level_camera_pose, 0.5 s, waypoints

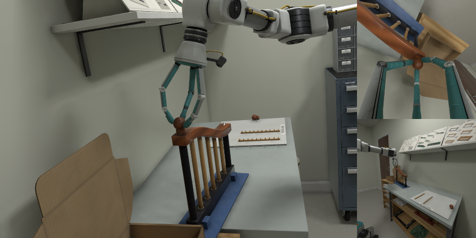R -30 223 838, -33 94 -11, -28 -21 -94, 26, tips 0 -16 198, 21 10 201, -15 10 199. Base. Camera 560, -4 25 97, 99 14 0
R492556460467594489472479406026t500500500i500500500m500500500 B500500500

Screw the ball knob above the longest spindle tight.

R493556459468594488406470515009t500507499i479491492m510493496
